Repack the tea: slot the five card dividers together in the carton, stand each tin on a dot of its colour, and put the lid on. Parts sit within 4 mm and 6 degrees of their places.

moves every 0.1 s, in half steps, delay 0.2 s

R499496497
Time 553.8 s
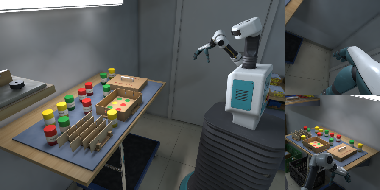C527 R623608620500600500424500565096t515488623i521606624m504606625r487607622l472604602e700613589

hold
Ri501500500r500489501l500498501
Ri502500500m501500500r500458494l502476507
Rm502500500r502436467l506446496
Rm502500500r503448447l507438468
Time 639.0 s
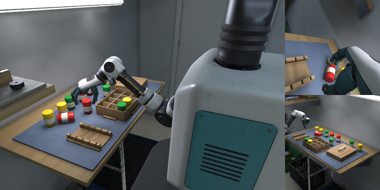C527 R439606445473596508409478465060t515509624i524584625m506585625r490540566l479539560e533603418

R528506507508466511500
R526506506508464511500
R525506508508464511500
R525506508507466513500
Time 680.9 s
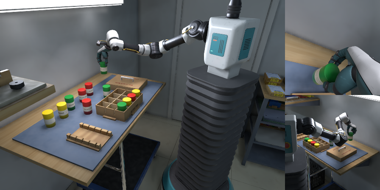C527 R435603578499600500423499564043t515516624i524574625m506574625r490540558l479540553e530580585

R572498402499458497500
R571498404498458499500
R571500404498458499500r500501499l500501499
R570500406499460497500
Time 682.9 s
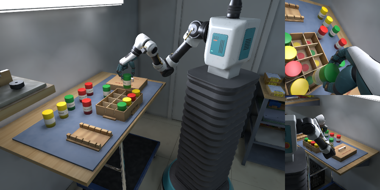C527 R482602517500600500403500476043t515516624i524574625m506574625r490542556l478542551e546607566

R502516496502498501500
R502536496
R502544496504500502500
R502540496
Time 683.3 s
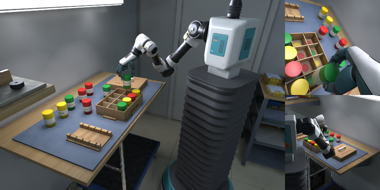C527 R481603516500600500403500476043t515516624i524574625m506574625r490542556l478542551e547608565

R502540496
R504542497
R503548499
R503556499
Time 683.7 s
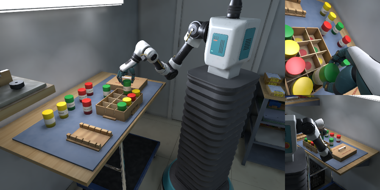C527 R481613516499600502403500476043t515516624i524574625m506574625r490542556l478542551e554612564

R501548498
R502538496
R502518496
hold
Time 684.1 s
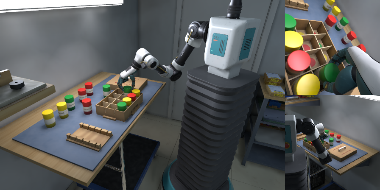C527 R481623516499600502403500476043t515516624i524574625m506574625r490542556l478542551e560615564

hold
R501500498
hold
Rt501510498i499496499m500495499
R503502499t499500500i500499500m500499500
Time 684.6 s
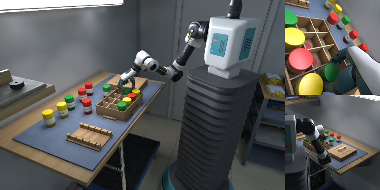C527 R481626516499600502403499476043t515516624i524574625m506574625r490542556l478542551e562615564

Rt500498500i500502500m500502500
R501500498t500496500i500504500m500504500
Rt500491500i500512500m500512500r500499502l500499501
R502492496t500491500i500511500m500512500r500497503l500500503
R504478497t500495500i500507500m500508500r500499506l500499503
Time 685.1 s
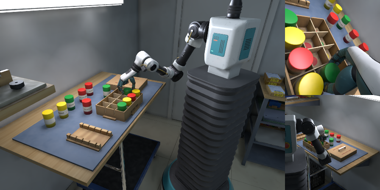C527 R481627516499600502403500476048t515513624i524576625m506576625r490542556l478542551e562615564

R502456496t500499500m500502500l501498506
R484444505t500501500r500500504
R453444517t500501500r500500502l500500503
R424458526498498499500r500500502l500500502
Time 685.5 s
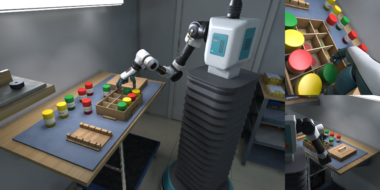C527 R482623516499600502403499476066t515506624i524586625m506587626r490540561l478541555e560615564

R405480532r500500502
R399500536498498499500r500500502
R399514536497498501500r500500502
R410520531497498501500
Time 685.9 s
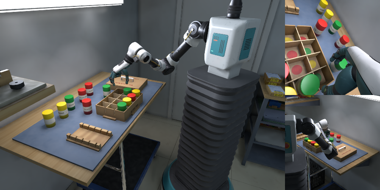C527 R468615521500600501403500475065t515507624i524586625m506587626r490540564l478540559e546604573

R426520527
R451514518499498502500
R478506509
R497500501
